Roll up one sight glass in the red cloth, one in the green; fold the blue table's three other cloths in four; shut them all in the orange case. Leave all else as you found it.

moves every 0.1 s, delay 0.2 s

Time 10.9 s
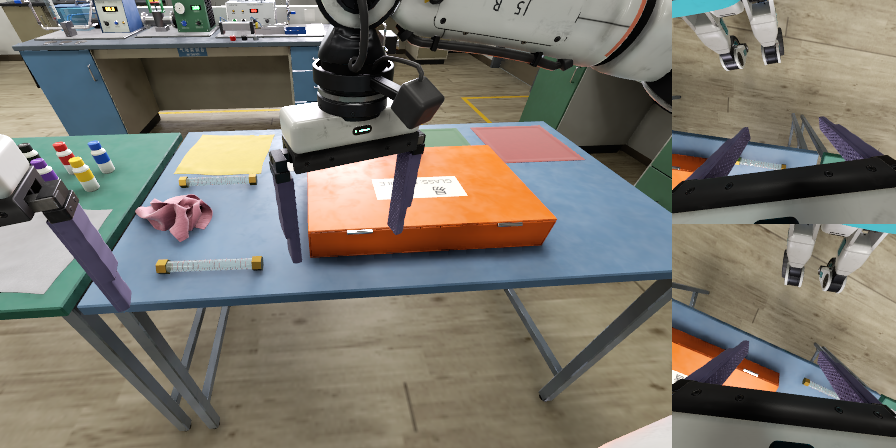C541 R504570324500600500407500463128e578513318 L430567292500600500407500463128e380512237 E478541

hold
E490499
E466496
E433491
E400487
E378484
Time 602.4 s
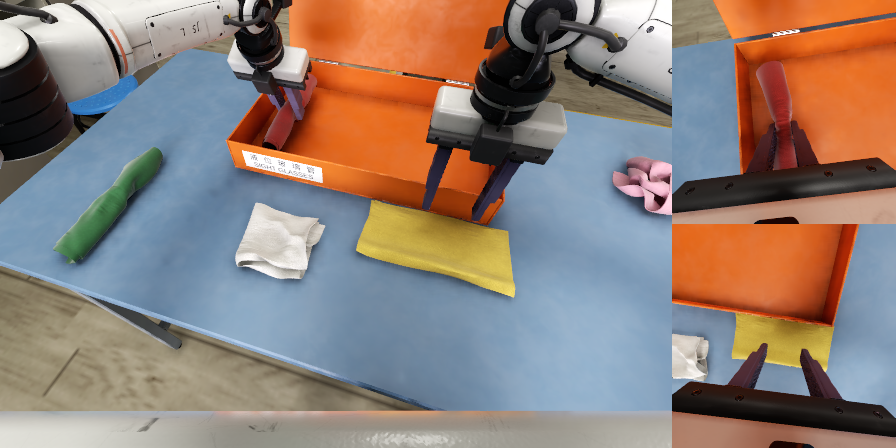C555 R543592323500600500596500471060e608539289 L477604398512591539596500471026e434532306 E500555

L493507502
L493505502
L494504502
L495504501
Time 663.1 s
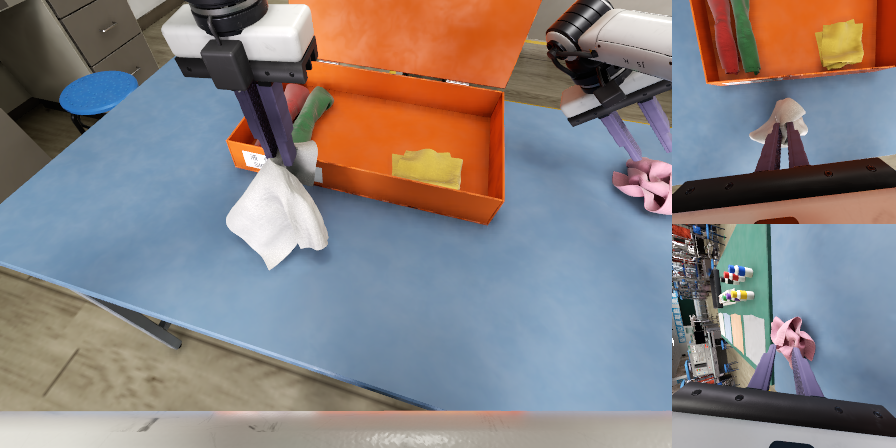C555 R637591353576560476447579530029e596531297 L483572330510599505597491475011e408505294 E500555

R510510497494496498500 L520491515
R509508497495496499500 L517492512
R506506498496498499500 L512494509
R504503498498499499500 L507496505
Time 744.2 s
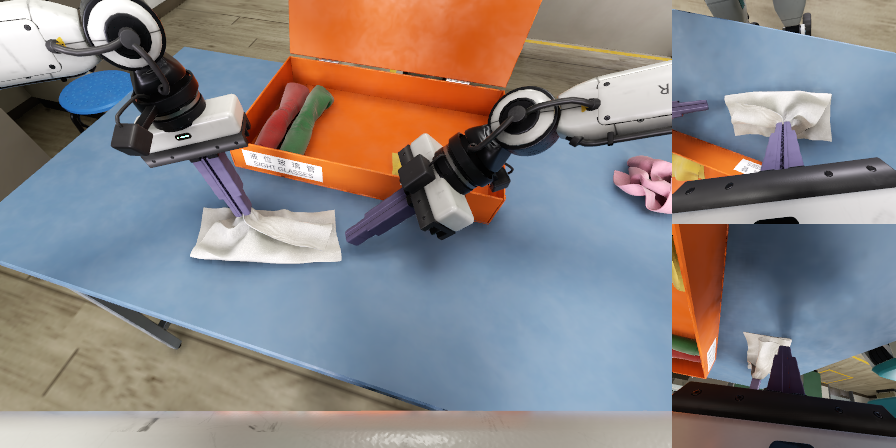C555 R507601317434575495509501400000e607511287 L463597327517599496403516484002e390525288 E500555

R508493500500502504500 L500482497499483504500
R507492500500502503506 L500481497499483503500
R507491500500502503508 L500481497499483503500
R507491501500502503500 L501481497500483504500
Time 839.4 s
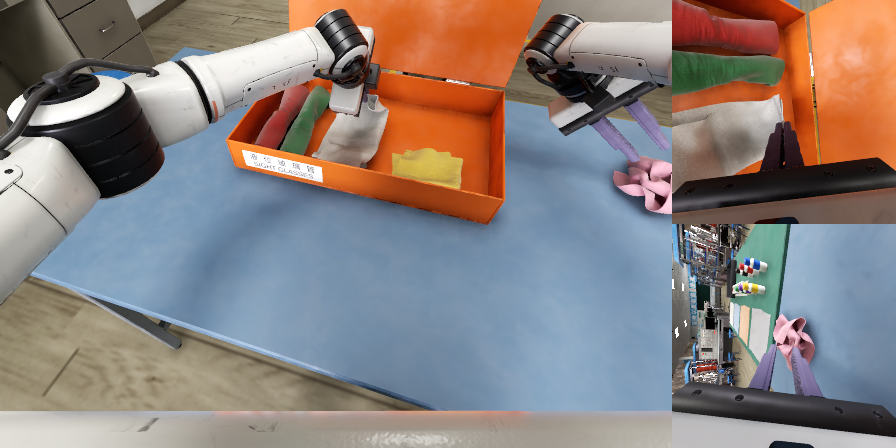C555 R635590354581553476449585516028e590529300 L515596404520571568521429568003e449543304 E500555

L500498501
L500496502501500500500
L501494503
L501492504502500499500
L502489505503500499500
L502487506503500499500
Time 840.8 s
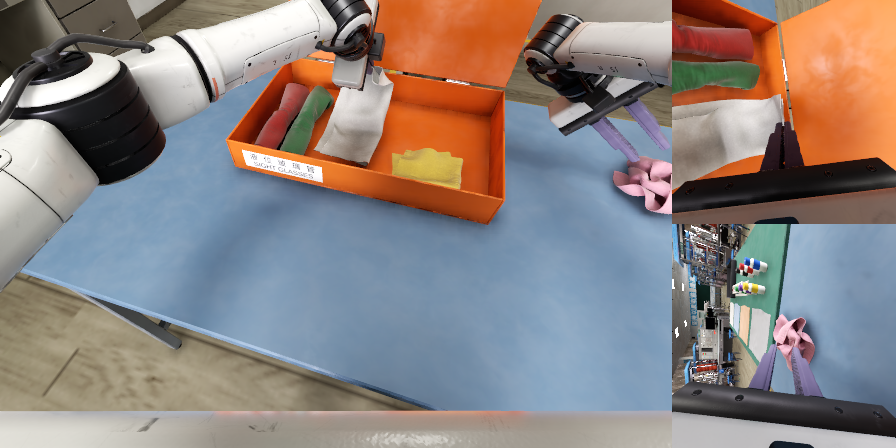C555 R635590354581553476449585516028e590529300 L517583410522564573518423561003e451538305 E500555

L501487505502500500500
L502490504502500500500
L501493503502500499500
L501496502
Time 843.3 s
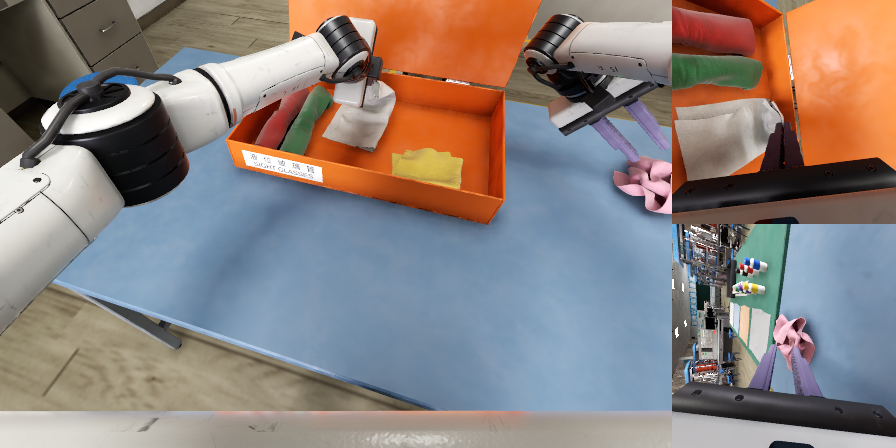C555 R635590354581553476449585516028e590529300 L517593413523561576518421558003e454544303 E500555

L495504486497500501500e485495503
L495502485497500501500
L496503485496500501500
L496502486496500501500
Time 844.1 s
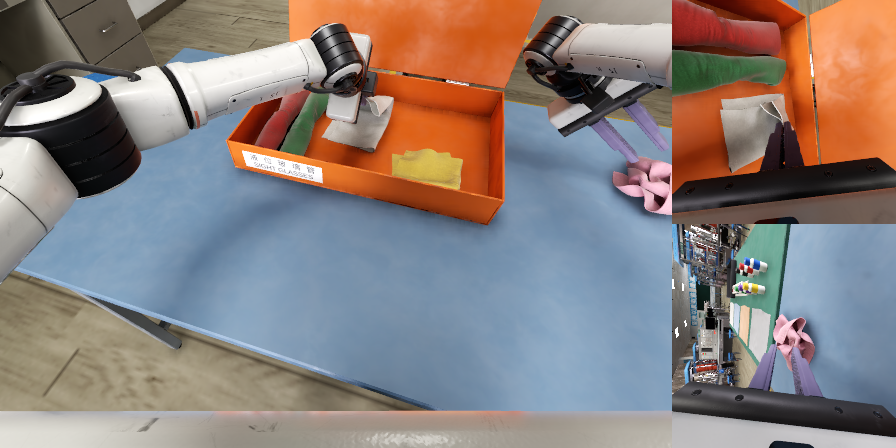C555 R635591354581553476449585516028e589529300 L514597400521568570520427565003e442543305 E500555

L497501489497500501500
L498500492498500501500
L498500496
L500500498499500500500
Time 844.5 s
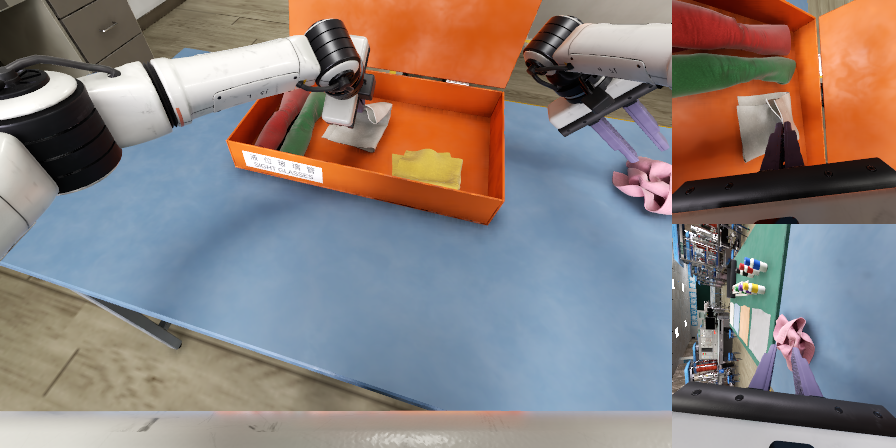C555 R635591354581553476449585516028e589529300 L512597395520572566521431569003e439542305 E500555

hold
hold
hold
hold
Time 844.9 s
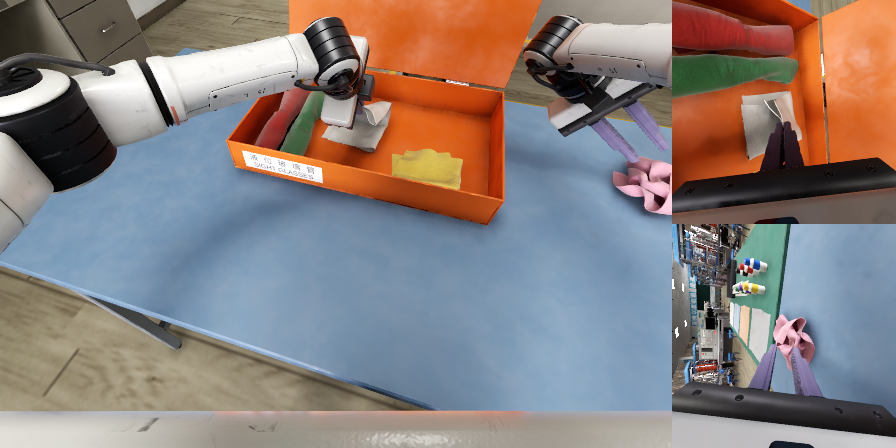C555 R635591354581553476449585516028e589529300 L512597394520573565521432570003e438542305 E500555

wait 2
L500501499499501500500
L500501497
L500501494498502501500
L501501492497503501500
L501501490496504501500
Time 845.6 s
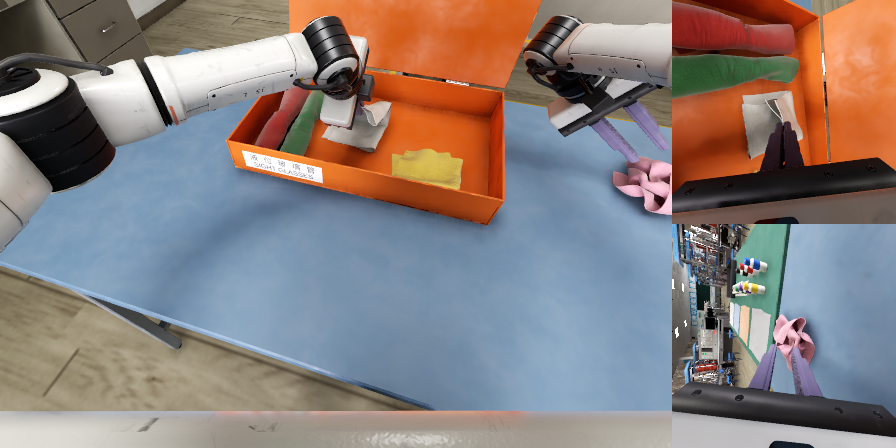C555 R635591354581553476449585516028e589529300 L512597393521574564522433570003e438542305 E500555

L501502488496505502500
L500502489496504502500
L500503490496503502500
L499505492496503501500
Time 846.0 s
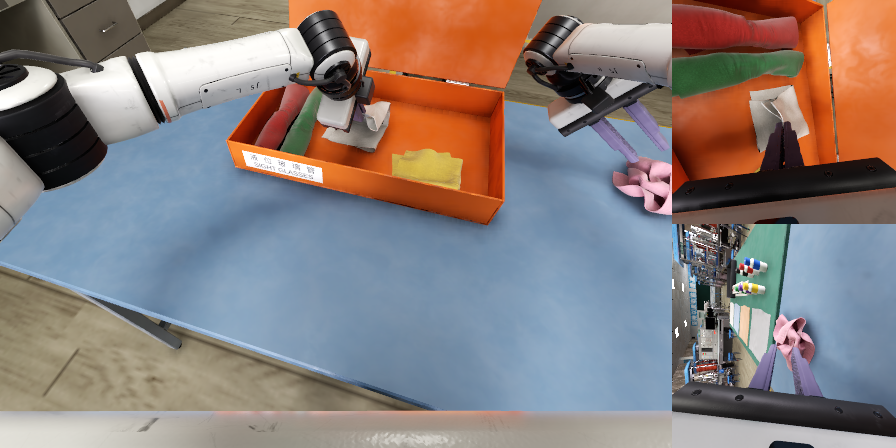C555 R635591354581553476449585516028e589529300 L512598388523578558529438573003e436541305 E500555

L499507493496503501500
L498508495496502501500
L498508496496501502500
L497508497
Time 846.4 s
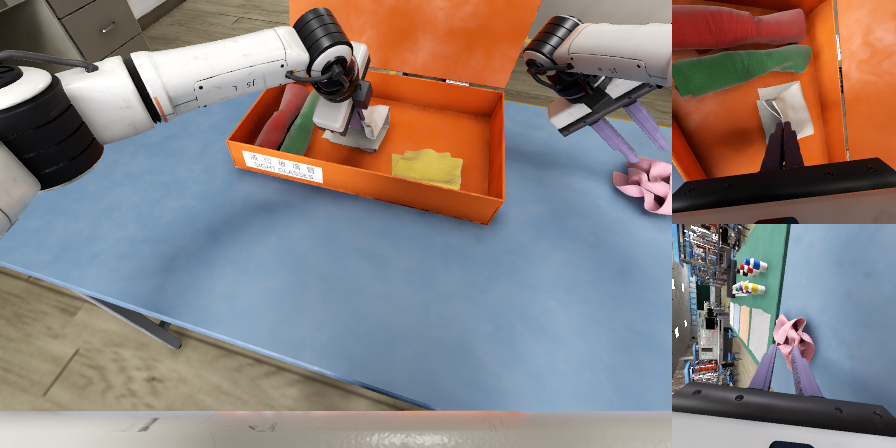C555 R635591354581553476449585516028e589529300 L512600385523582552533443575003e435541305 E500555

L497508499498500501500
L496507501
L497506502
L497506502499500501500
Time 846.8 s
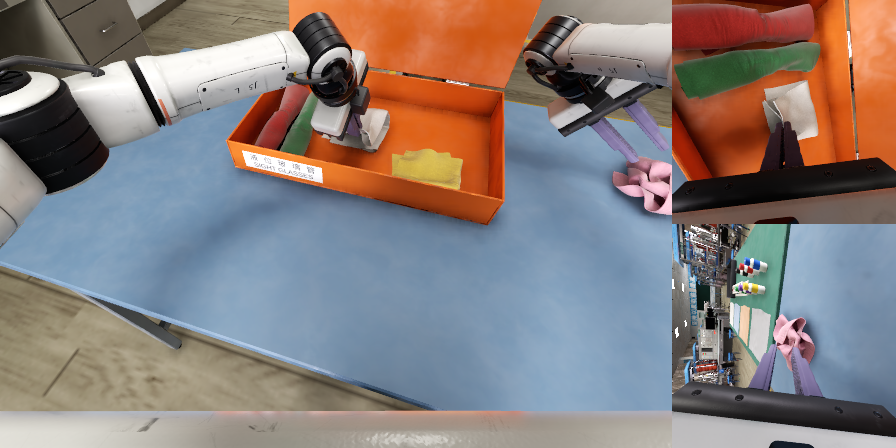C555 R635591354581553476449585516028e589529300 L510604384522584550534446577003e436542305 E500555

L497505502
L497504502
L497504502
L498504501
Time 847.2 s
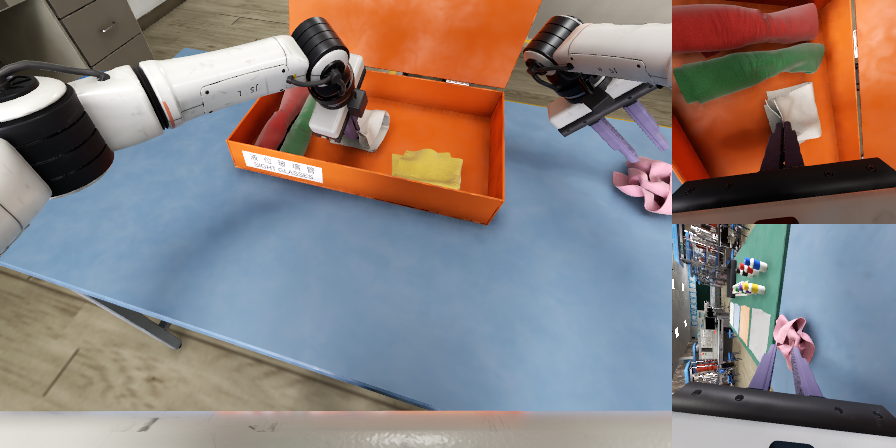C555 R635591354581553476449585516028e589529300 L509606385521585549535447577003e436543305 E500555

L499502501
hold
L500500500
hold
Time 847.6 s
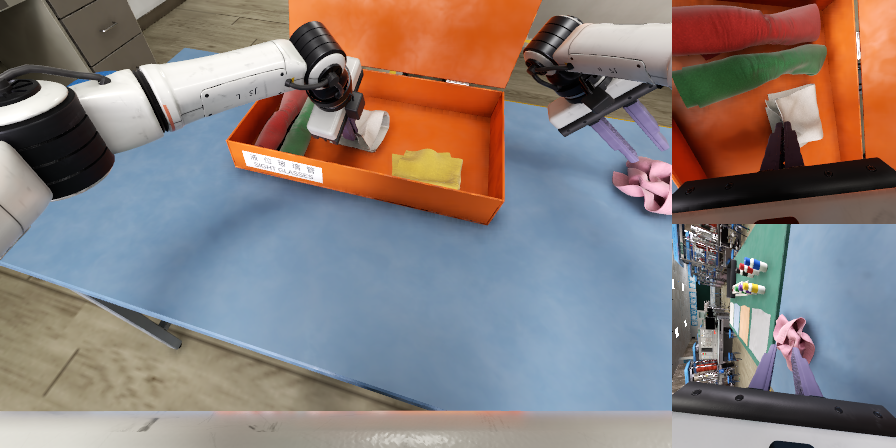C555 R635591354581553476449585516028e589529300 L508607385521585549535447577003e436544305 E500555

hold
L500501500499500500500
L500502500498500500500
L501504500497500501500
L501505499497500502500
L501504499497500501500
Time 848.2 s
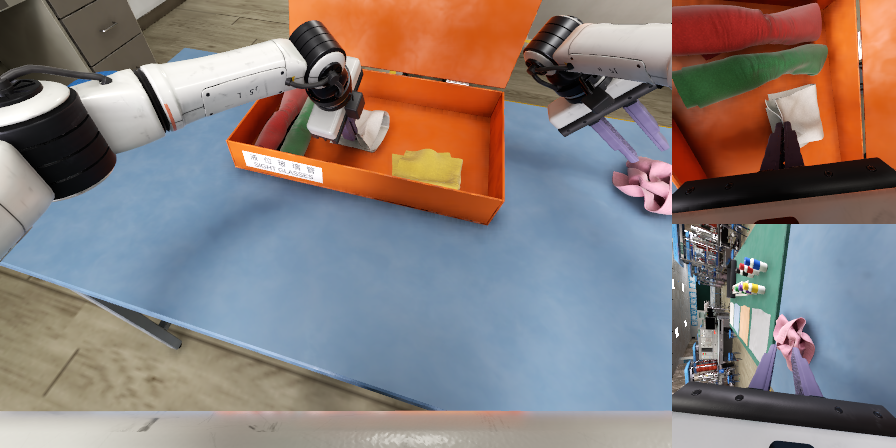C555 R635591354581553476449585516028e589529300 L508607385521585548534448578003e437544305 E500555

L499502500498500501500
hold
hold
hold
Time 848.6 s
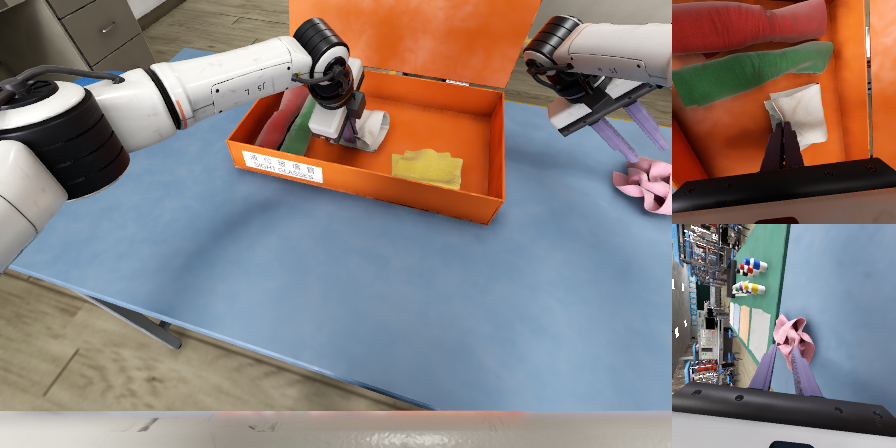C555 R635591354581553476449585516028e589529300 L508609385520588544535452580003e440544305 E500555

L500501500
L500502500
L500503500
hold
L500502500
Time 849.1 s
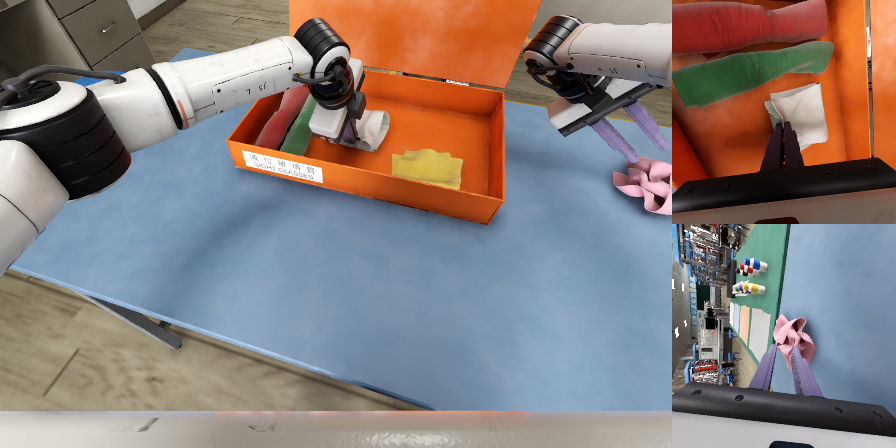C555 R635591354581553476449585516028e589529300 L508609385519588544536452580003e440544305 E500555

L500503500
L500503500
L500503500
L501504501
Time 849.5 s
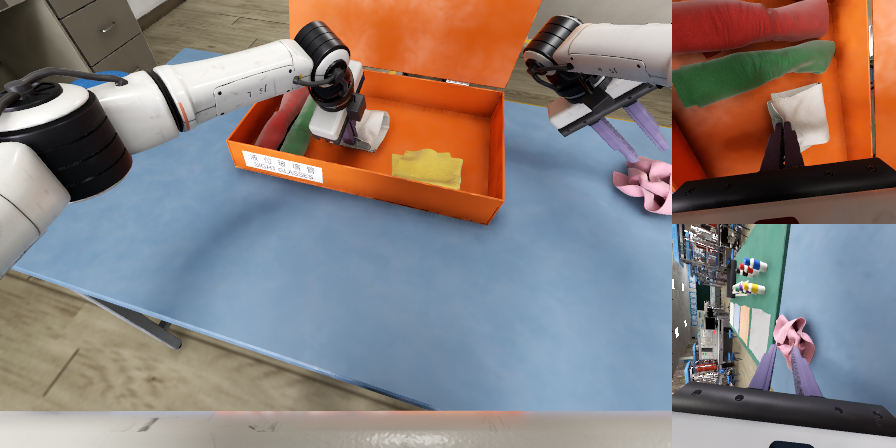C555 R635591354581553476449585516028e589529300 L508610385519588544536452580003e440544305 E500555

L501504503500499499500
L502504506501499499500
L503504509502499499500
L504503510503498499500
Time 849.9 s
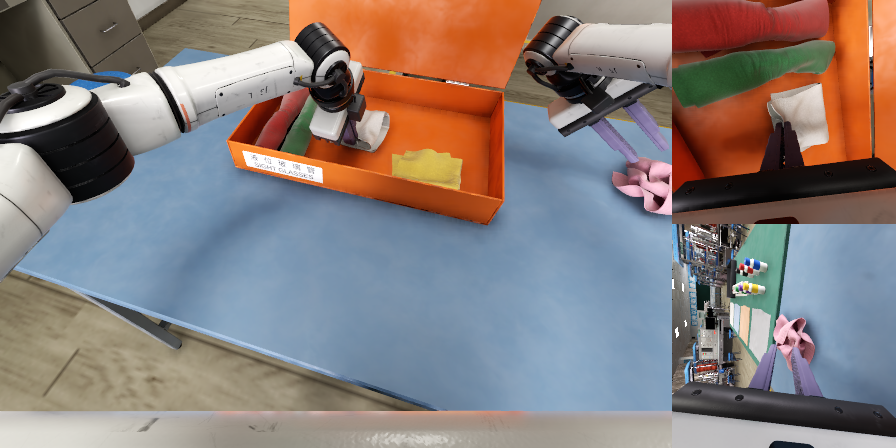C555 R635591354581553476449585516028e589529300 L509610386520587545535451580003e441545305 E500555

L504503510503498499500
L503503510503498499500
L503503510503498499500
L503503511503498499500
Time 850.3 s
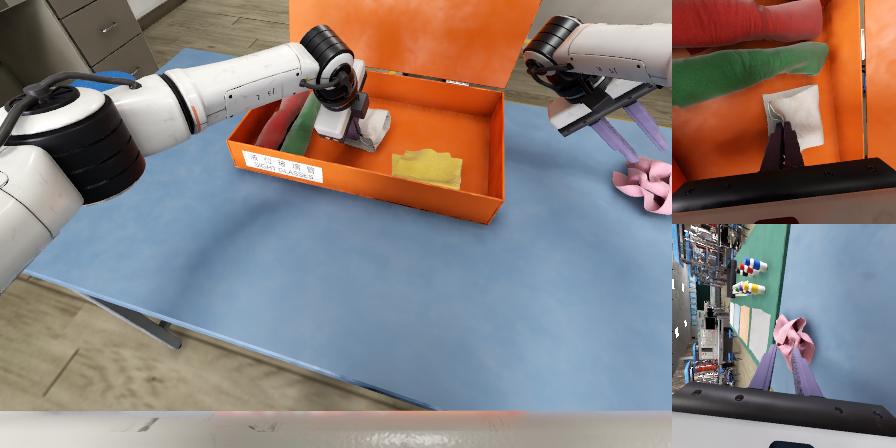C555 R635591354581553476449585516028e589529300 L511610390520585549532447579003e443545305 E500555

L503503510503498499500
L503503510503498499500
L503503510503498499500
L504503510503499499500
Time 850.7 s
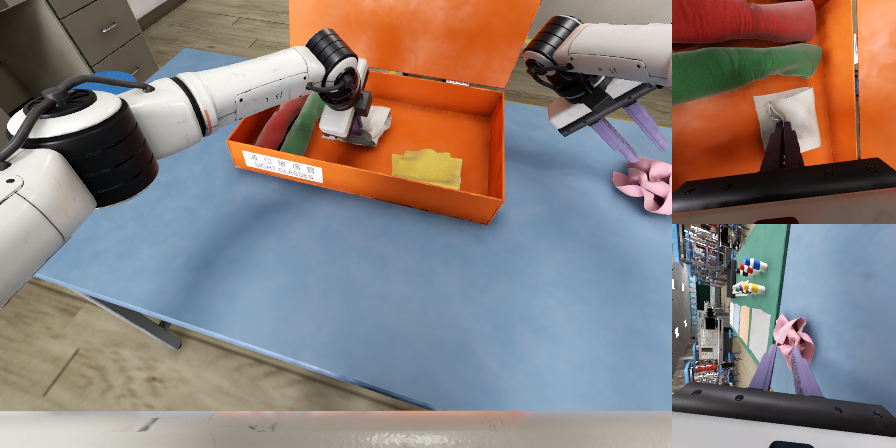C555 R635591354581553476449585516028e589529300 L512610394520582553529443577003e446546304 E500555

L504503510503499499500
L503503509502498499500
L502502507502498499500
L501502505
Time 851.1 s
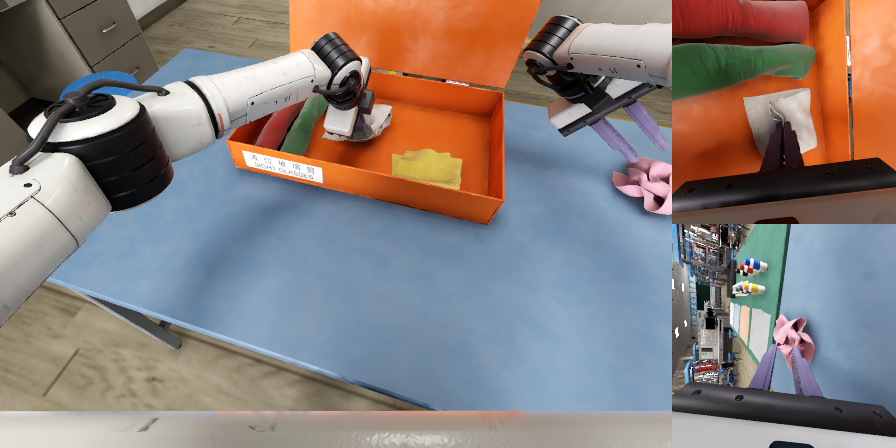C555 R635591354581553476449585516028e589529300 L514610398520580557527440575003e450546304 E500555

hold
hold
L500503501
hold
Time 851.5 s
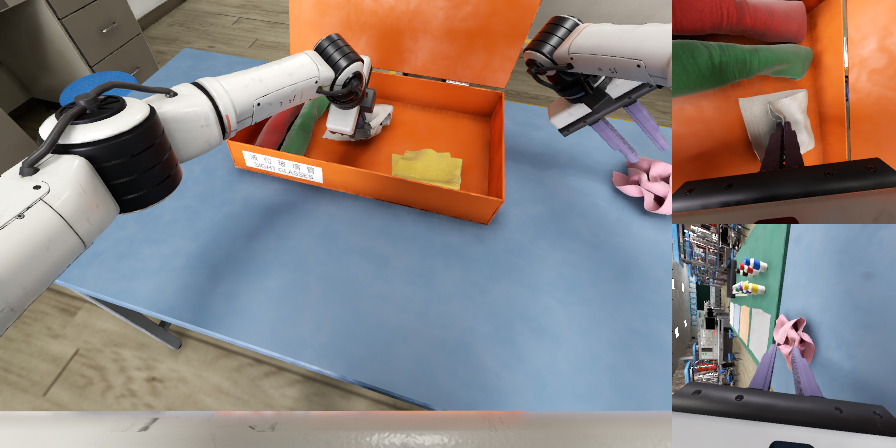C555 R635591354581553476449585516028e589529300 L514610399520579558525439575003e452547304 E500555

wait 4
L499504500
L499504498
L498504496499501500500
L497504494497501501500
L496504492497501501500
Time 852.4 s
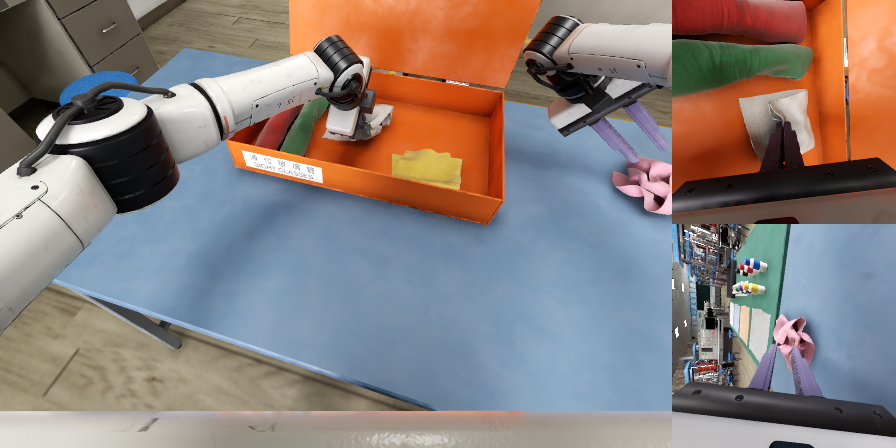C555 R635591354581553476449585516028e589529300 L514610399520579558526438574003e451547304 E500555

L496505492497501501500
L495504491496501501500
L495504491496501501500
L496504491497501502500
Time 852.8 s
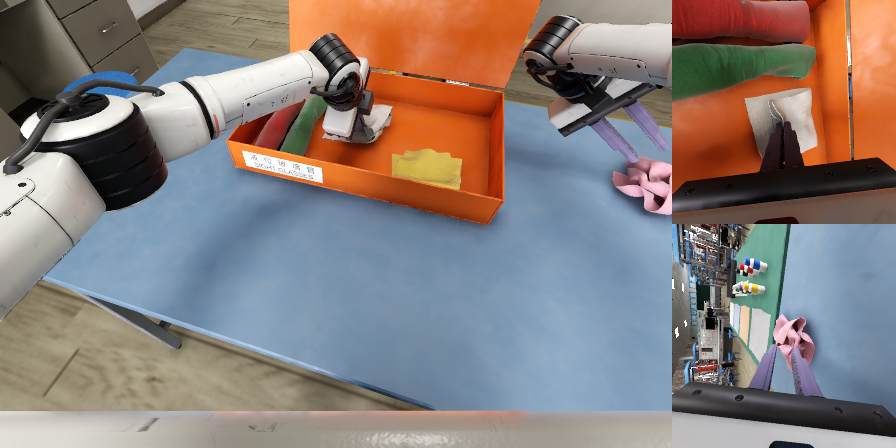C555 R635591354581553476449585516028e589529300 L513610396521580556527440576003e449546304 E500555

L496504491497501502500
L496504492497501501500
L495504492496502501500
L495504491
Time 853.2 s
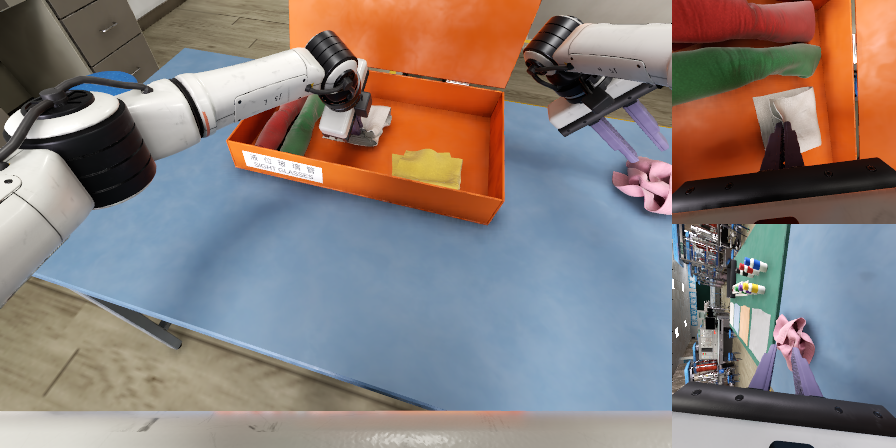C555 R635591354581553476449585516028e589529300 L512610393520582553530443577003e446546304 E500555

L496504491497501501500
L496503491496501502500
L496504491496501502500
L496504492497501501500
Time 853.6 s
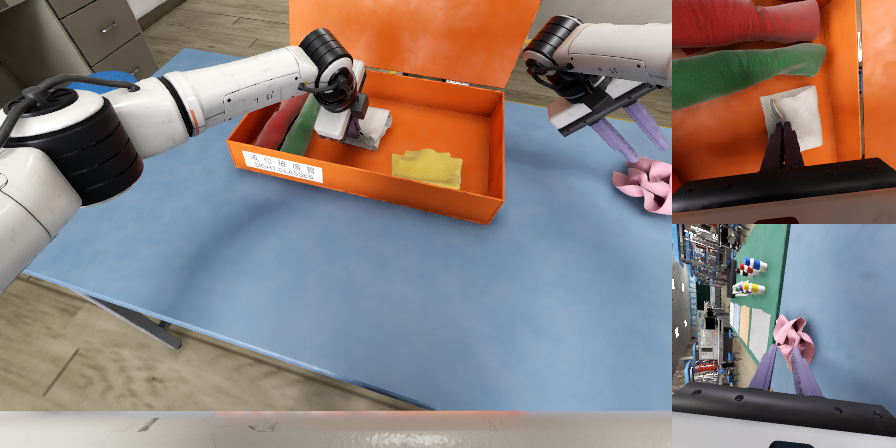C555 R635591354581553476449585516028e589529300 L510610390521584550532446578003e443546305 E500555

L495503491497501501500
L496503492497501501500
L497503494497501501500
L498503496
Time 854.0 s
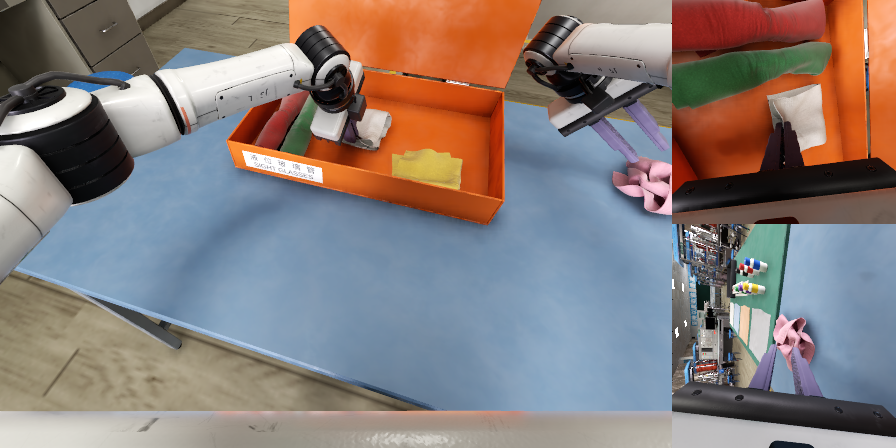C555 R635591354581553476449585516028e589529300 L509610387520586547534449579003e440545305 E500555

hold
hold
L499500499
hold
L499498499
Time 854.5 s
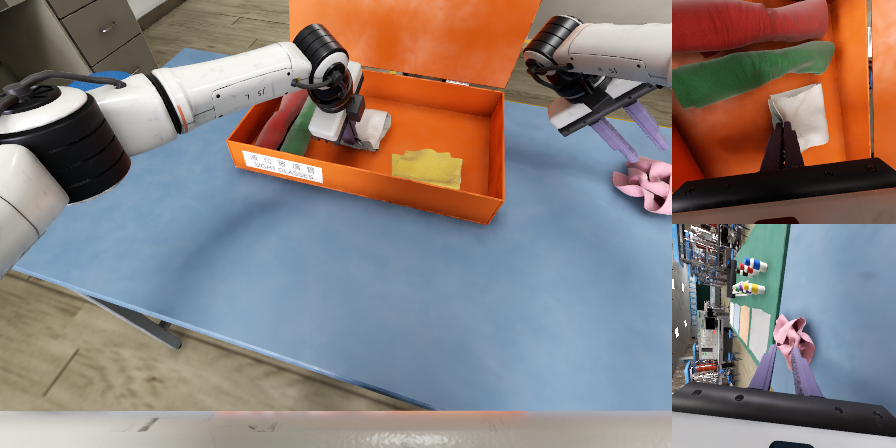C555 R635591354581553476449585516028e589529300 L508610386520587545535451580003e440545305 E500555

L499496499
L500496500
L500497500
hold
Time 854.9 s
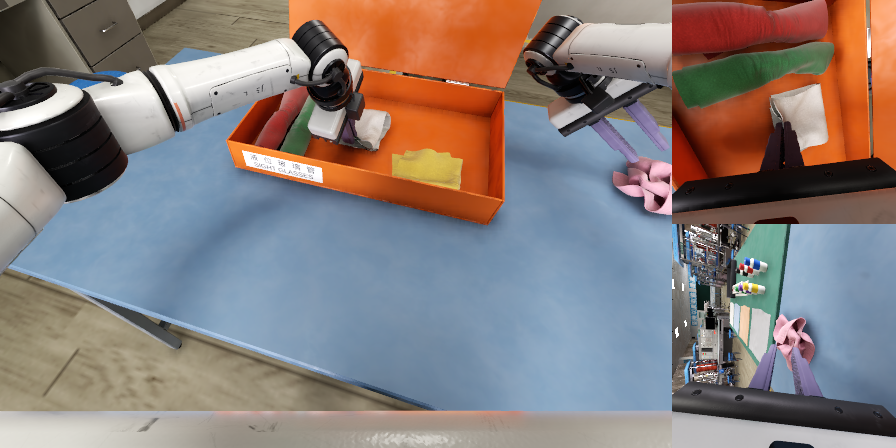C555 R635591354581553476449585516028e589529300 L508609385520587545535451580003e439544305 E500555

L500499500
hold
hold
L500500500500500500510
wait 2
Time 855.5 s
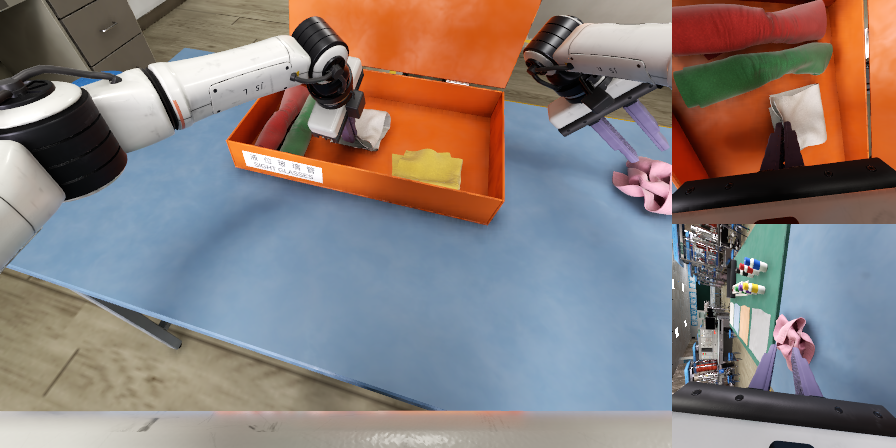C555 R635591354581553476449585516028e589529300 L508608385520587545535451580003e439544305 E500555

hold
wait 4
L500499500
L500498499
L499496498
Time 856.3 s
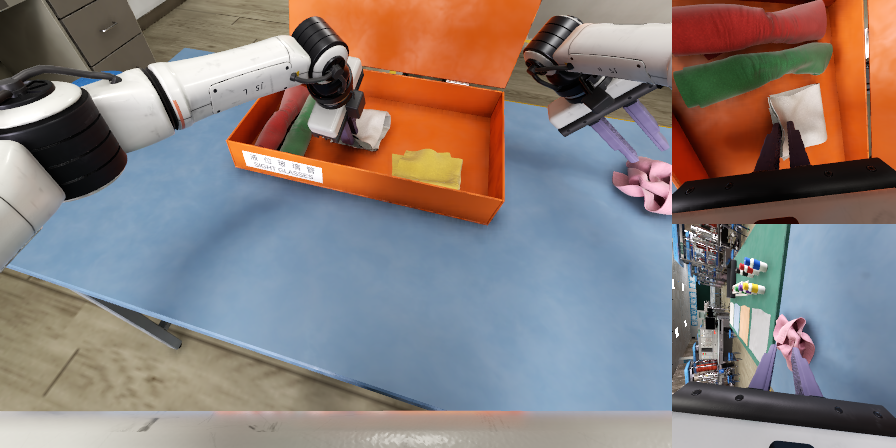C555 R635591354581553476449585516028e589529300 L508608385520587545535451580013e439544305 E500555

L499495497501500500500
L499494497
L498493496
L498492496500501500500
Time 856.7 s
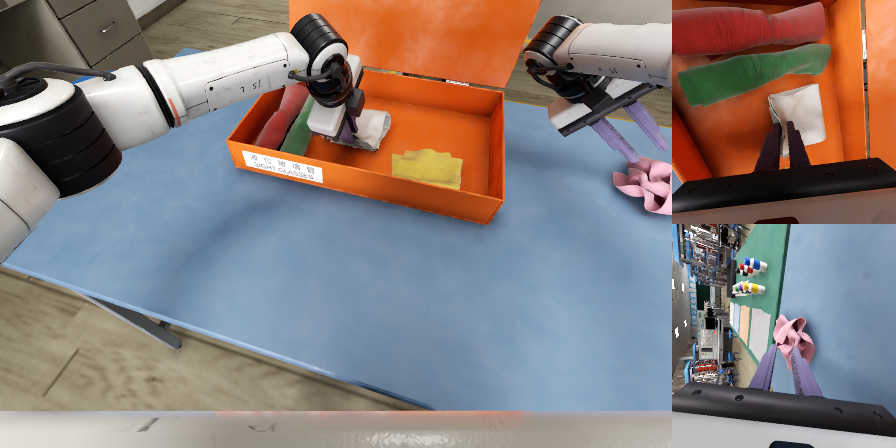C555 R635591354581553476449585516028e589529300 L508607384520587545535451580013e438543305 E500555

L498491495501501500503
L497488494
L497484492500500500505
L496481491
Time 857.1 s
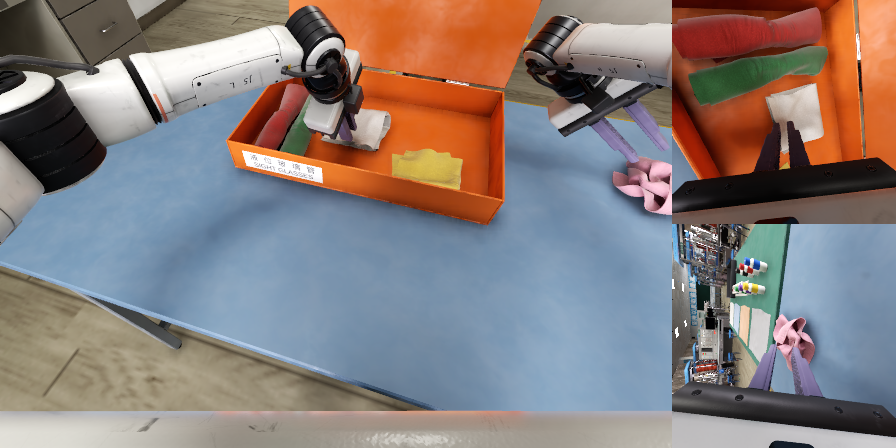C555 R635591354581553476449585516028e589529300 L507603382520586546536450579013e434541305 E500555

L496479489
L495477488
L494477488
L495478490
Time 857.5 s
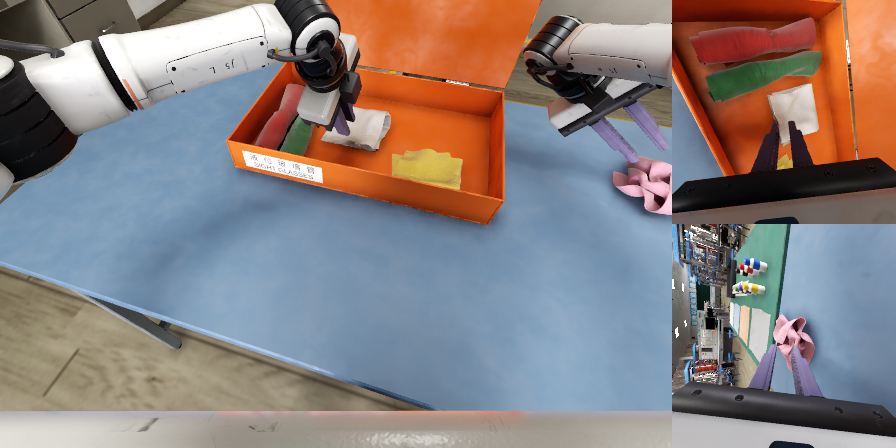C555 R635591354581553476449585516028e589529300 L505594378520586546536450579018e428537305 E500555

L497482491500500500503
L497488494
L498493496
L499497498
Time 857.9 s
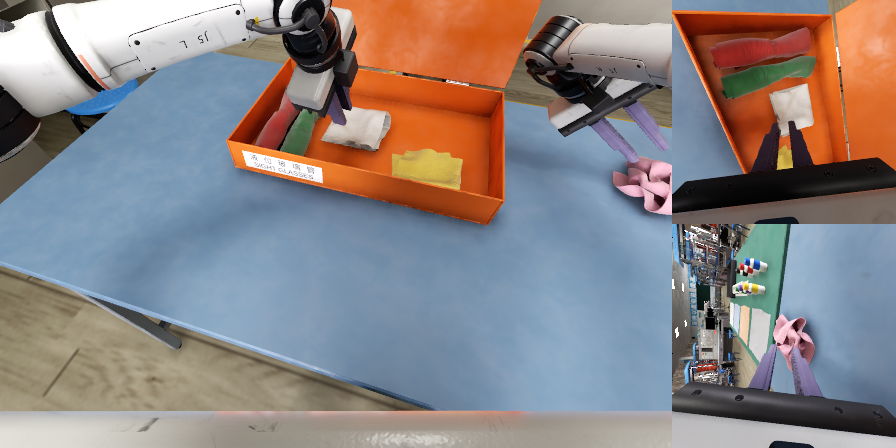C555 R635591354581553476449585516028e589529300 L503586374520586546535449579018e425534304 E500555

hold
hold
hold
hold
R501501500500500499497 L499498498499501500500
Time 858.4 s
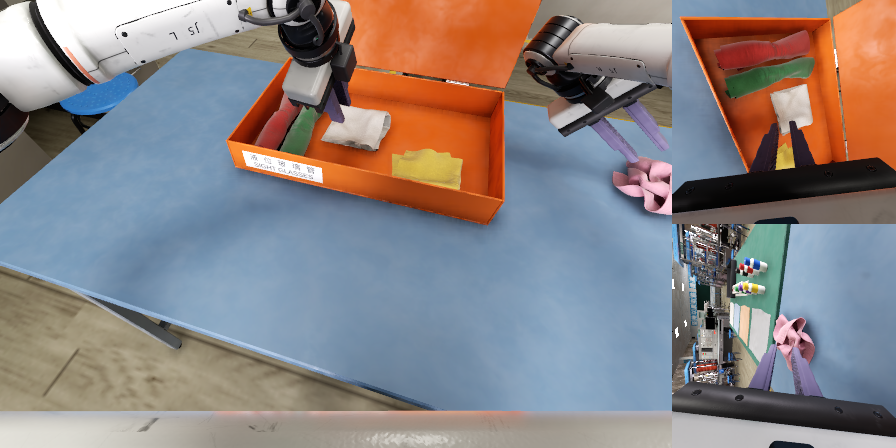C555 R635591354581553476449585516028e589529300 L503584373520586546535450579021e424533304 E500555

R503502499500501498496 L497497496
R505503499500501497500 L493494492498502501500
R507505498500501496500 L491491487497503502503
R510507497500501495500 L488488484496504502500
R512508497500501494496 L486487482495505502500
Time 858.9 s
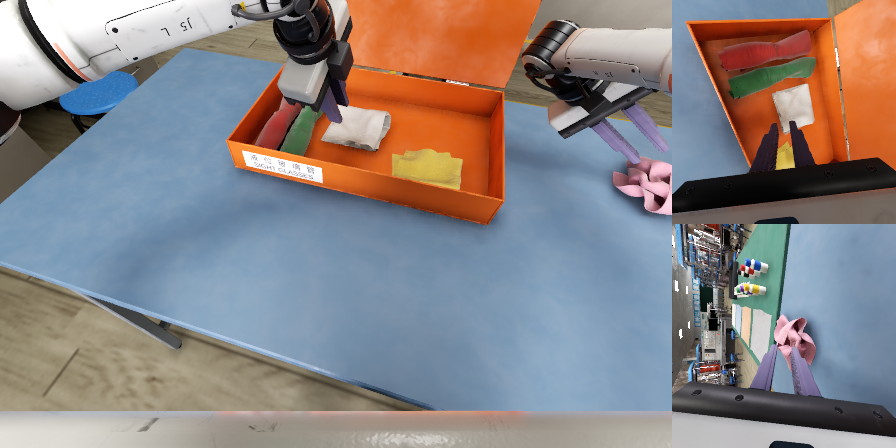C555 R636592353582551475452586517024e589531300 L501583371520587544537451579021e423532304 E500555

R511508498500501494500e498517499 L485487481495505502500
R511507498500501494500e499518498 L486487481495506503504
R511507497500501495500 L486489481495507504500
R509506498500500496500 L486491483496509504500
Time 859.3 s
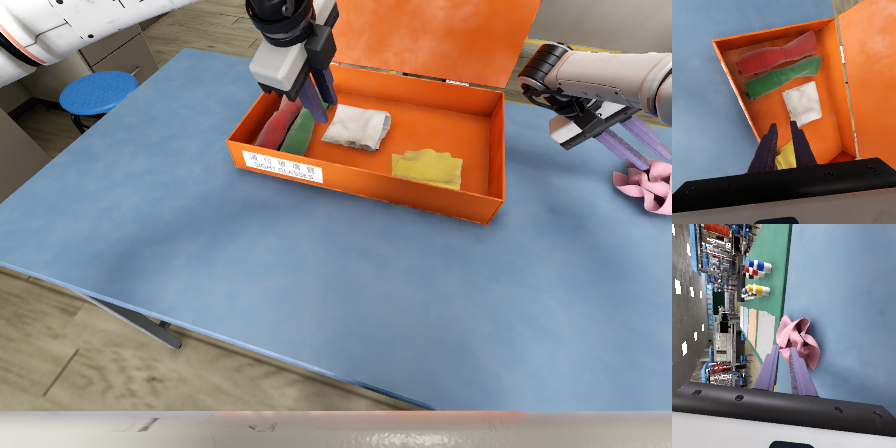C555 R641595352586544474459590517020e587537301 L496577363521590538544457579024e417529302 E500555

R508504498 L485493485497511505500
R507503498500500499500 L485496486497513507500
R506503498 L485498488497514508500
R505503498 L486498489498515507503
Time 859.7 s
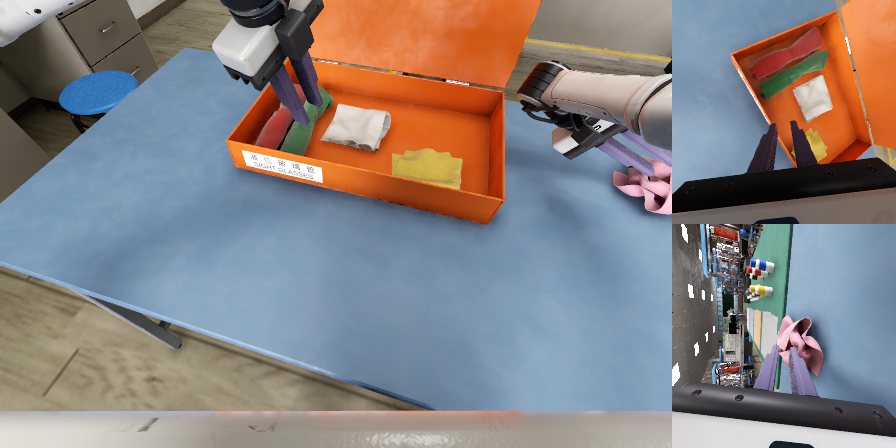C555 R645597351588539473465592518020e587541300 L488573355519594529559466573025e411525300 E500555

R506503498 L485498488498515507500
R506502498 L485498488498515508500
R506502498 L485498488498515508500
R505502499 L485498488498515507500
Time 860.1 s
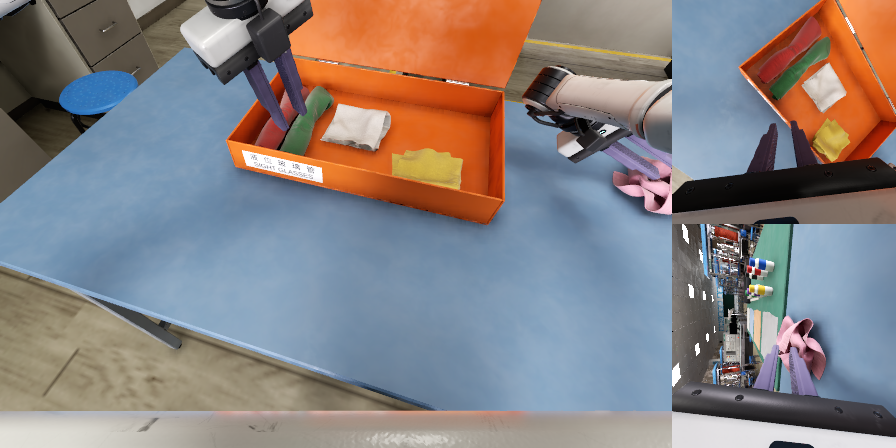C555 R648599350588539473465592518020e588542300 L482572350514596522577475558028e409524299 E500555

R505503499 L485498488498515507500
R506503498 L485498489498514507500
R506503498 L485498489498514508503
R505502499 L485497489498515508500
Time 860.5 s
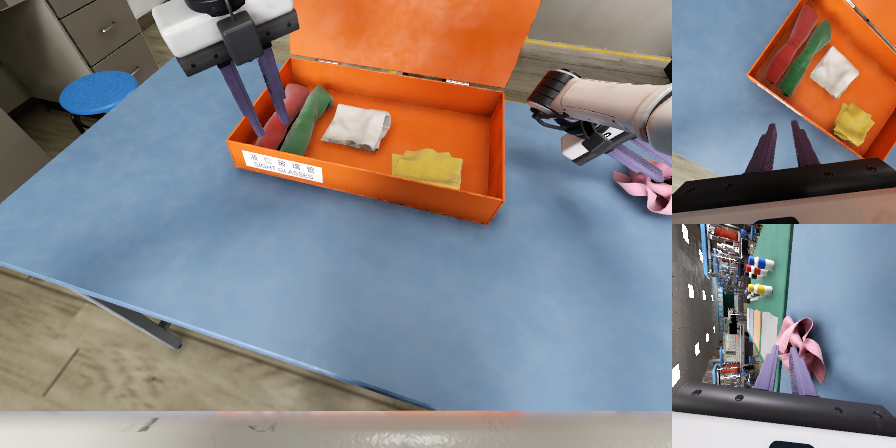C555 R650600350588539473465592517019e589543299 L475571345508598517591486539028e406522297 E500555

R504501499 L487498490498513506500
R504501499 L489498492499510505500
R503501499 L492499494499507504500
R502501499 L495499496499505502500
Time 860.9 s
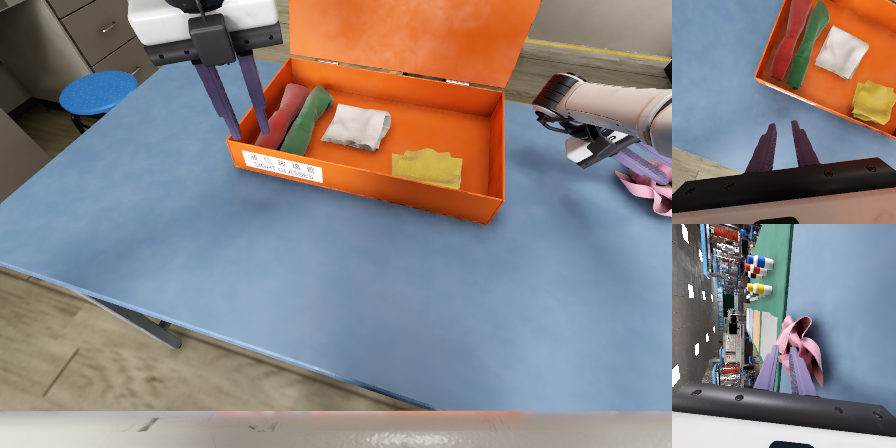C555 R652600349588539473465592517019e590543299 L469570340501599514598496520031e404521296 E500555

hold
hold
L500500500500500501500
hold
